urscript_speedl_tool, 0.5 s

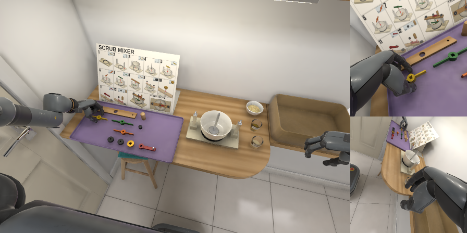R 470 528 233, 1 100 0, -77 1 64, 35, tips 17 21 123, 26 72 125, 6 73 124, -13 41 67. L -392 692 527, 20 97 -10, -24 -4 -97, 18, tips 16 -23 123, 26 -70 125, 6 -43 75, -13 -40 67. Base. Head 11 53. Camera 712, 0 80 61, 100 0 0

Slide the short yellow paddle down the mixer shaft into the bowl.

speedl(in_tool([0.000, 0.000, 0.000, 0.00, 0.00, 0.00]), a=5) # right
rq_move(162) # right
set_thumb([0.000, 0.000, 0.000]) # right
set_index([0.000, 0.000, 0.000]) # right
set_middle([0.000, 0.000, 0.000]) # right
set_ring([0.000, 0.000, 0.000]) # right
speedl(in_tool([0.000, 0.000, 0.000, 0.00, 0.00, 0.00]), a=5) # left
rq_move(239) # left
set_thumb([0.000, -0.015, 0.000]) # left
set_index([-0.002, 0.020, 0.000]) # left
set_middle([0.000, 0.000, 0.000]) # left
set_ring([0.000, 0.000, 0.000]) # left
set_base([0.000, 0.000, 0.000])
set_head([0.00, 0.00])
